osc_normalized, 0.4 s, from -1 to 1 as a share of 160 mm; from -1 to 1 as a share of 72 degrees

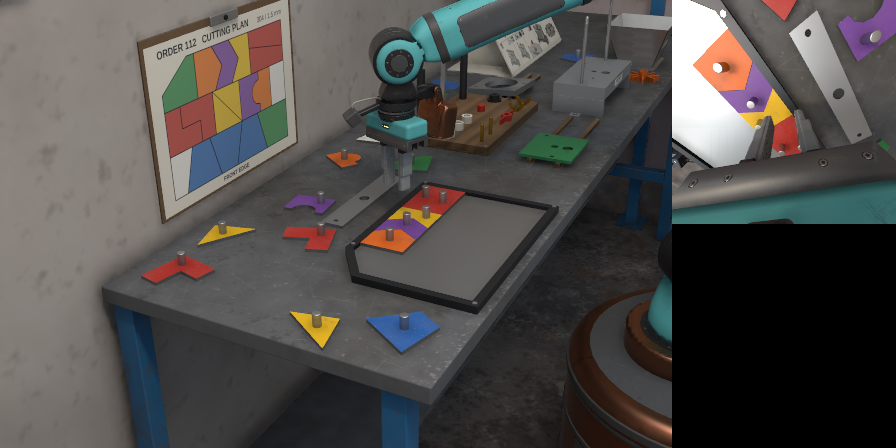R 602 251 855, 0 0 -100, 85 -53 -1, 30. Base. Camera 187 1612 1465, 33 -84 -44, -94 -35 -4

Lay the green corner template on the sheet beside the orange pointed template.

[0.119, -0.672, 0.003, 0.000, 0.004, -0.059, 0.46, 0.000, 0.000, 0.000]
